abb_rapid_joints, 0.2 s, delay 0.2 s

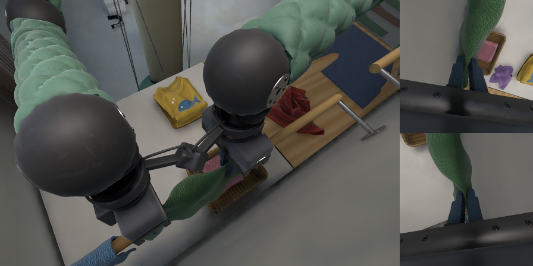R joints 62 -3 -36 62 34 -97 -84, 1011 108 431, 23 17 -96, 82 49 29, 7. L joints 78 40 -77 88 68 -90 -13, 929 242 430, 21 8 -98, -84 -50 -22, 12. Torso joints 934. Base. Camera 1031 163 798, -42 6 -91, 4 100 5
T_ROB_R: MoveAbsJ [62.1,-2.7,-36.2,62.0,33.6,-97.5,-84.1], vmax, fine, tool0;
T_ROB_R: g_MoveTo 7.2;
T_ROB_L: MoveAbsJ [78.3,39.6,-76.8,88.0,68.2,-90.3,-13.2], vmax, fine, tool0;
T_ROB_L: g_MoveTo 11.9;
Set_torso [934.5];
Set_base [0.0,0.0,0.0];

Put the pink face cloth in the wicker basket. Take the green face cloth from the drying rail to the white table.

T_ROB_R: MoveAbsJ [62.0,-2.7,-36.0,62.1,33.8,-97.4,-84.1], vmax, fine, tool0;
T_ROB_R: g_MoveTo 4.2;
T_ROB_L: MoveAbsJ [78.3,39.8,-76.8,88.3,68.0,-90.0,-13.1], vmax, fine, tool0;
T_ROB_L: g_MoveTo 9.0;
